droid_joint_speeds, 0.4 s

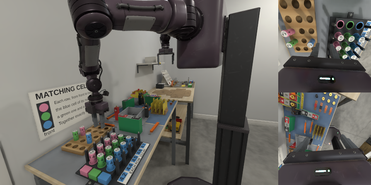R joints 161 61 -146 123 -84 29 -168, 381 -319 404, 0 0 -100, -82 -57 0, 110. L joints 85 67 -113 98 -63 -5 40, 425 372 119, -1 0 -100, -98 -19 1, 35. Torso joints 855. Base. Camera -94 710 407, 59 -78 -22, -80 -59 -5

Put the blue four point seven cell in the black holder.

[0.00, 0.00, 0.00, 0.00, 0.00, 0.00, 0.00, 0.00, -0.19, -0.14, 0.28, -0.40, -0.09, 0.08, 1.43, 0.68, 0.000, 0.000, 0.000, 0.000]
